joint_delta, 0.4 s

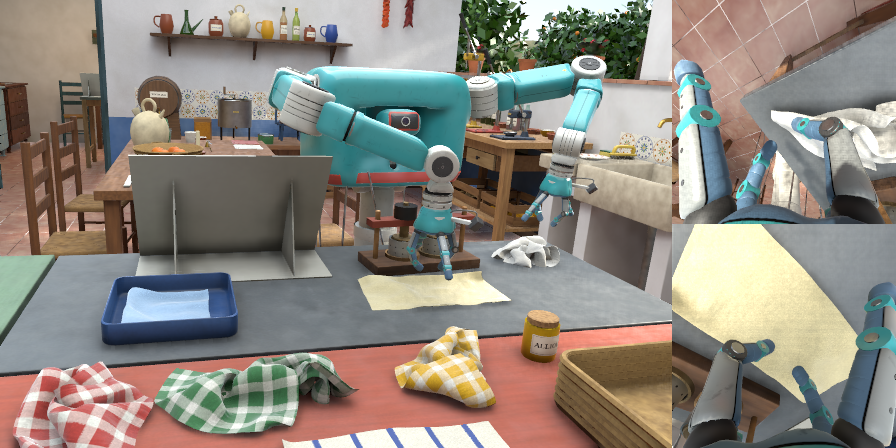R joints 85 29 -91 80 -88 71 -15, 483 -77 62, -1 0 -100, -13 -99 0, 32, tips 0 -23 123, 96 0 108, 0 23 123, -96 0 108. L joints 79 100 -108 135 -94 59 61, 252 397 78, -12 -5 -99, 97 22 -13, 27, tips 0 20 123, 95 0 110, 0 -20 124, -96 0 109. Torso joints 474. Base. Camera 1489 -644 452, -91 32 -26, 32 95 4

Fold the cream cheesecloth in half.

R500493501490501502474501t500499500i501500500m500500500r500500500 L482515492515478483505499t500500500i502500498m500500500r500500500
